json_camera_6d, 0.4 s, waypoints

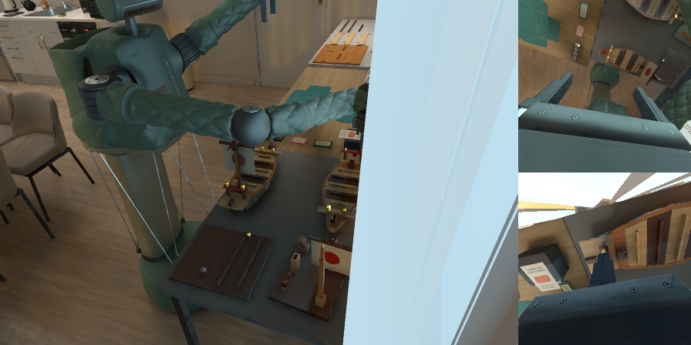R 406 -108 1393, 8 81 58, -37 56 -74, 0. L 35 -561 1256, 8 81 59, -26 58 -77, 110. Camera 907, -8 -81 -58
{"right": {"position": [0.406, -0.108, 1.393], "rotation": [0.925, 0.160, -0.344, -0.372, 0.563, -0.738], "gripper": 0.000}, "left": {"position": [0.035, -0.561, 1.256], "rotation": [0.962, 0.097, -0.257, -0.264, 0.583, -0.768], "gripper": 0.110}}

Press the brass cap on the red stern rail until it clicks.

{"right": {"position": [0.408, -0.104, 1.396], "rotation": [0.925, 0.159, -0.345, -0.372, 0.564, -0.737], "gripper": 0.000}, "left": {"position": [0.035, -0.561, 1.256], "rotation": [0.962, 0.097, -0.257, -0.264, 0.583, -0.768], "gripper": 0.110}}
